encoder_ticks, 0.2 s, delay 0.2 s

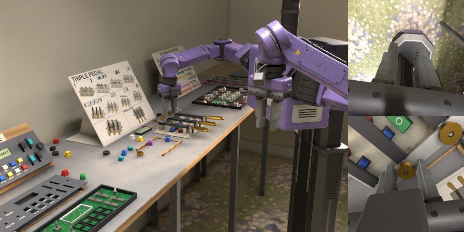R joints 138 86 37 121 58 101 75, 404 -374 68, 0 0 -100, 96 30 0, 33. L joints 100 103 113 123 2 -164 -44, 308 441 265, 0 0 -100, 61 -79 0, 27. Torso joints 687. Base. Camera 736 1379 597, -19 -94 -30, -98 20 0
3613,3029,2466,3429,2711,3196,2906,33,3180,3217,3336,3447,2065,185,1548,27,687,0,0,2048

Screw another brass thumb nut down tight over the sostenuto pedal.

3627,3027,2451,3429,2712,3193,2472,33,3180,3217,3336,3447,2066,185,1548,27,687,0,0,2048
